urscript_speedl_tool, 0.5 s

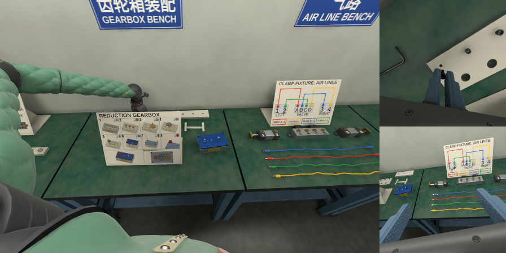R 658 218 107, -17 50 85, 98 -1 20, 110. L -321 709 736, 0 100 0, 74 0 -68, 9. Base. Head 16 47. Camera 1591, 0 74 68, 100 0 0

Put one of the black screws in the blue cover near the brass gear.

speedl(in_tool([-0.001, 0.002, 0.001, 0.00, 0.00, 0.00]), a=5) # right
rq_move(0) # right
speedl(in_tool([0.098, 0.178, -0.072, 0.00, 0.00, 0.00]), a=5) # left
rq_move(254) # left
set_base([0.000, 0.000, 0.000])
set_head([0.00, 0.00])
